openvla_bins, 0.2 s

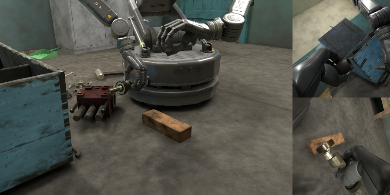R -52 -44 959, -27 93 24, 91 33 -25, 24, tips 17 26 124, 20 65 125, 4 64 126, -12 63 121, -28 61 109. L 61 -156 763, -70 71 2, 68 65 34, 31, tips 15 -27 124, 21 -73 125, 4 -73 125, -12 -68 122, -28 -70 109. Camera 514, -2 -92 -38

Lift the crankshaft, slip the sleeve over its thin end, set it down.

137 107 127 126 100 122 24 128 128 128 128 128 128 128 128 128 128 128 128 128 128 128 128 128 128 128 128 128 41 128 128 128 128 128 128 128 128 128 128 128 128 128 128 128
